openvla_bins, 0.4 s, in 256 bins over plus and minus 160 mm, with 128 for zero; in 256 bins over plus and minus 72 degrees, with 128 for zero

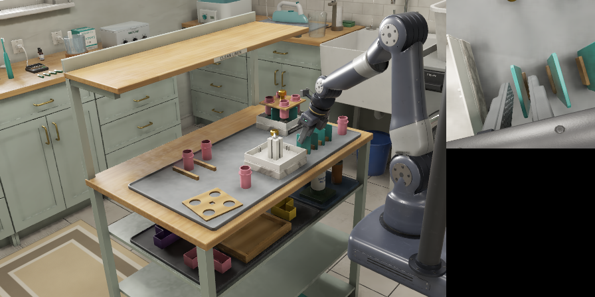R 280 -35 1689, -25 72 65, 69 -34 64, 22. Base. Camera 761, -5 -90 -42

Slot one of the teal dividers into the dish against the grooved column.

128 128 128 129 128 128 0 128 128 128
